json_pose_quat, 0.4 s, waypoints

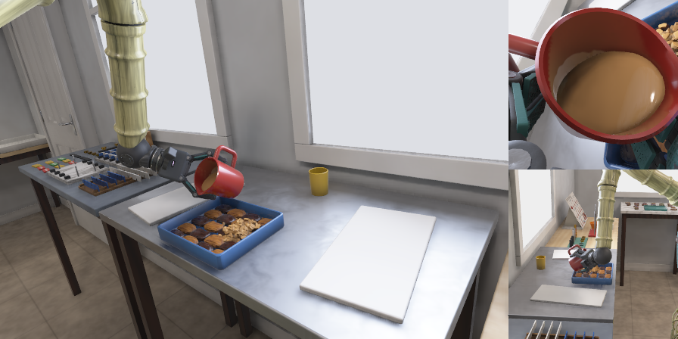R 685 -68 108, 56 -72 -41, -58 2 -82, 87. Base. Camera 193 -710 391, 67 68 -32, 68 -73 -12
{"arm": {"position": [0.685, -0.068, 0.108], "rotation": [0.056, -0.448, 0.712, -0.538], "gripper": 0.087}, "base": [0.000, 0.000, 0.000]}

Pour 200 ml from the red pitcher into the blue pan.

{"arm": {"position": [0.680, -0.069, 0.109], "rotation": [0.128, -0.391, 0.700, -0.583], "gripper": 0.077}}
